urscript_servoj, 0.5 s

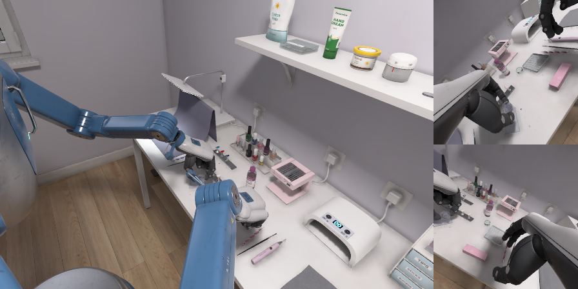R joints 25 67 -45 126 39 -57 58, 610 -287 123, -1 20 -98, 100 5 0, 71, tips 21 17 177, 34 115 178, 9 104 178, -14 57 94, -30 56 85. L joints 33 23 -55 111 16 -81 41, 652 -17 68, 1 0 -100, -94 33 -1, 12, tips 21 -44 176, 22 -90 177, 9 -64 89, -15 -61 80, -31 -60 72. Torso joints 412. Camera 262 -666 779, 47 66 -59, 83 -56 3
servoj([0.4430, 1.1608, -0.7777, 2.2030, 0.6868, -1.0033, 1.0203]) # right
rq_move(121) # right
set_thumb([0.021, 0.017, 0.177]) # right
set_index([0.034, 0.115, 0.178]) # right
set_middle([0.009, 0.104, 0.178]) # right
set_ring([-0.014, 0.057, 0.094]) # right
set_little([-0.030, 0.056, 0.085]) # right
servoj([0.5737, 0.3965, -0.9609, 1.9459, 0.2831, -1.4136, 0.7221]) # left
rq_move(232) # left
set_thumb([0.021, -0.044, 0.176]) # left
set_index([0.022, -0.090, 0.177]) # left
set_middle([0.009, -0.064, 0.089]) # left
set_ring([-0.015, -0.061, 0.080]) # left
set_little([-0.031, -0.060, 0.072]) # left
set_torso([0.412])

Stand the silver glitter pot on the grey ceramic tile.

servoj([0.4585, 1.0733, -0.7952, 2.2235, 0.5895, -1.1269, 1.0844]) # right
rq_move(194) # right
set_thumb([0.021, 0.038, 0.177]) # right
set_index([0.034, 0.094, 0.178]) # right
set_middle([0.009, 0.085, 0.178]) # right
servoj([0.5498, 0.4524, -0.9597, 1.9249, 0.2978, -1.3375, 0.7115]) # left
rq_move(255) # left
set_thumb([0.022, -0.057, 0.172]) # left
set_index([0.024, -0.077, 0.173]) # left
set_middle([0.009, -0.063, 0.089]) # left
set_little([-0.030, -0.059, 0.073]) # left
